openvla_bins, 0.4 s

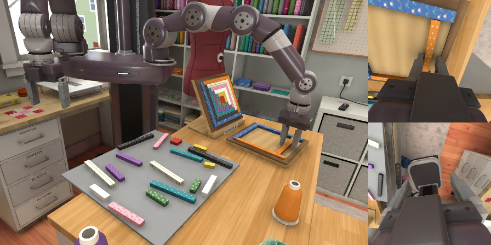R -425 -65 743, -5 91 41, -99 -10 11, 94. L 372 74 833, -6 91 41, 74 32 -60, 31. Base. Camera 1130, 5 -91 -41

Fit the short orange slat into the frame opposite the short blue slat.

128 128 128 128 128 128 255 139 133 119 128 128 128 84 128 128 128
